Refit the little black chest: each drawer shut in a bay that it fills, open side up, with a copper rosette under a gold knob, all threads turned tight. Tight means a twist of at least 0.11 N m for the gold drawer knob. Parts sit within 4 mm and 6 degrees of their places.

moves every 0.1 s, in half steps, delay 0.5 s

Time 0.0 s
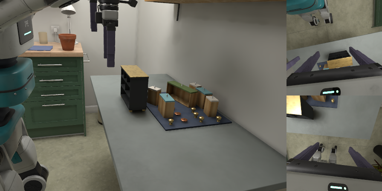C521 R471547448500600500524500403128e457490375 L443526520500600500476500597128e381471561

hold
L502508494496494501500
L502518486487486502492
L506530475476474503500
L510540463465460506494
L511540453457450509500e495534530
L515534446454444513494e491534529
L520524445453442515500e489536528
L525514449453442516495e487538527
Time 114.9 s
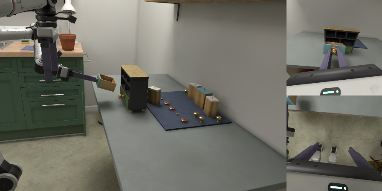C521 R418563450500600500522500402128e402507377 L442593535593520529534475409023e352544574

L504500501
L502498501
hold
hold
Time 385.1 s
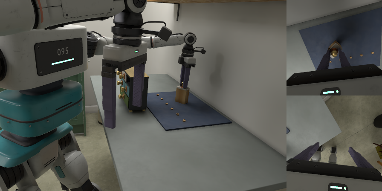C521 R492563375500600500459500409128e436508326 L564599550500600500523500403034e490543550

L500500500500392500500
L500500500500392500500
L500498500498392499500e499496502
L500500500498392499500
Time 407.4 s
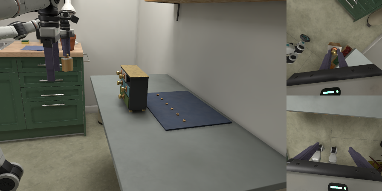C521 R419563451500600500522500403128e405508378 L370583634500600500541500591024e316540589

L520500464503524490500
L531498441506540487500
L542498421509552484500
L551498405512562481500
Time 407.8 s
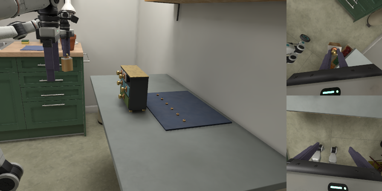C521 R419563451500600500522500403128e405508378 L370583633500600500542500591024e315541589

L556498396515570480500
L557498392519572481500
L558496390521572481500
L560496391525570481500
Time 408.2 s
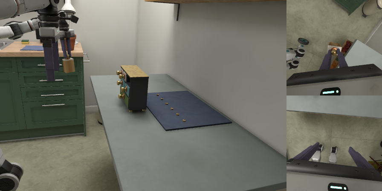C521 R419563451500600500522500403128e405508378 L379583619512599505570488571024e306541589

L561496394529566480500
L561496394531560481500
L561496394532554479500
L563498396534548477500
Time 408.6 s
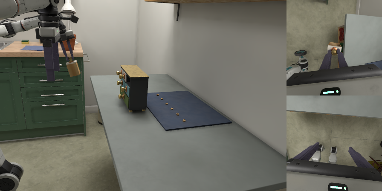C521 R419563451500600500522500403128e405508378 L390583598527596510591471528024e299539589

L564498397535544476500e552522500
L564498397536538474500e569528495
L564496397536532472500e583536489
L564498397536526472500e600550477
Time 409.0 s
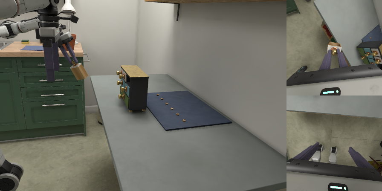C521 R419563451500600500522500403128e405508378 L403582574547587515587457477024e303542589

L564498399535520469500e606556464
L564498399532516464500
L564496399531512462500
L562494398531510462500
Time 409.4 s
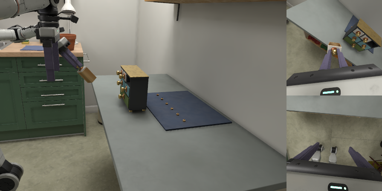C521 R419563451500600500522500403128e405508378 L419582548570568522563455437024e319548588

L559492395531508462500
L558492399531506462500
L558496409531504464500
L565504456521504475500
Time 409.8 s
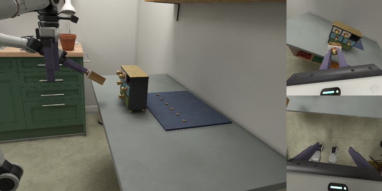C521 R419563451500600500522500403128e405508378 L432582528586544527546458422024e342562577

L566512502511502487500e514494488
L551512525
L533508523
L517502518
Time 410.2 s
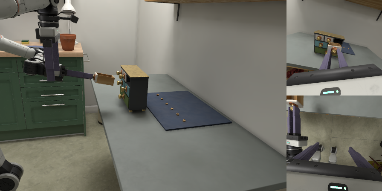C521 R419563451500600500522500403128e405508378 L445581506595511530532468411024e360573558

L507500511
hold
L501500503502500501500
L501500503
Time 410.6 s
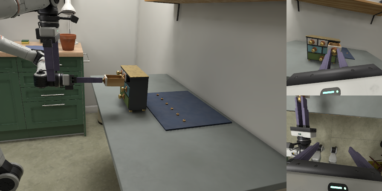C521 R419563451500600500522500403128e405508378 L456583507595504529529470409024e362573556

hold
hold
hold
hold
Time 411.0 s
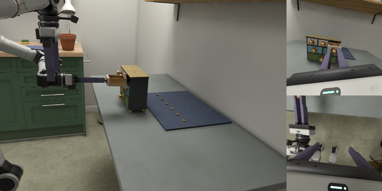C521 R419563451500600500522500403128e405508378 L457583508595505529529471409024e362572557

L504502501501500498500
L508502502503500497500
L511502504
L511500504
L511500504
L510500503
L508498502
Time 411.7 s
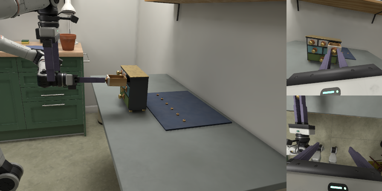C521 R419563451500600500522500403128e405508378 L458584509596503529529472409024e362572556

hold
L502496501
L502496501
L502496501
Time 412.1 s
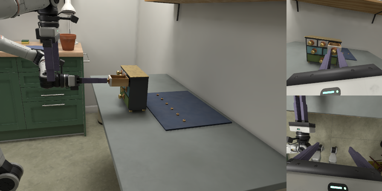C521 R419563451500600500522500403128e405508378 L460584510596503529529472409024e362572556

L502498501
L504500501501500498500
L506500502501500496500
L508502501501500496500
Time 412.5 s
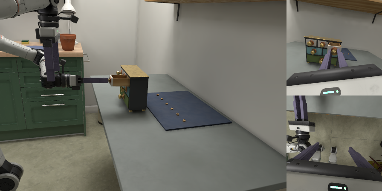C521 R419563451500600500522500403128e405508378 L461583510596503529529472409024e362572556

L508504501502500494500
L506506502
L504506501499500496500
hold
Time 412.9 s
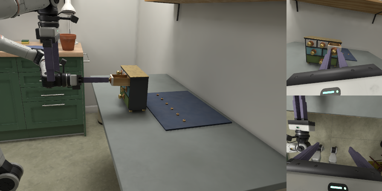C521 R419563451500600500522500403128e405508378 L462583510596502529529472408024e362572556

L500502500500500500500
hold
hold
L504502501
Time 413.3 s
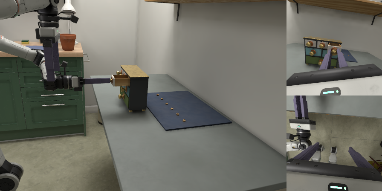C521 R419563451500600500522500403128e405508378 L463584511596499529528472408024e363573555

L511502504
L521500507499500502500
L526500510
L530500510
L536500512
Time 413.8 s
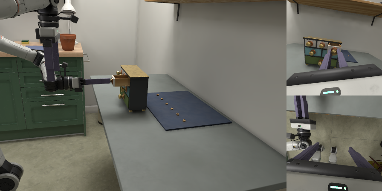C521 R419563451500600500522500403128e405508378 L464584511596498529528472408024e363573555

L538500512
L536500512
L532500510
L529500509
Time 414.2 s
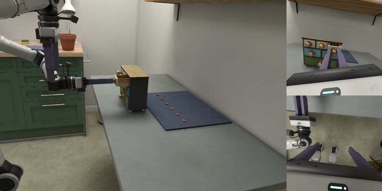C521 R419563451500600500522500403128e405508378 L469585513596499529528472408024e364572554

L523500507
L517500505
L511500504
L508500502
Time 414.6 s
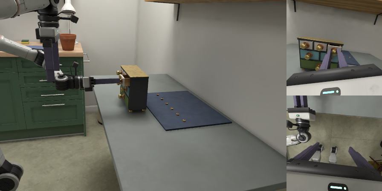C521 R419563451500600500522500403128e405508378 L477585515596499530528472408024e366571552

hold
L502500501
L502500501
hold
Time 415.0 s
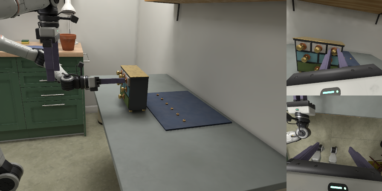C521 R419563451500600500522500403128e405508378 L481585516596499530528472408024e367570551

hold
L502500501530500510500e510480501
L502500501561500519500
L502500501577500522500
L502500501583500524500
L502502501576500524500
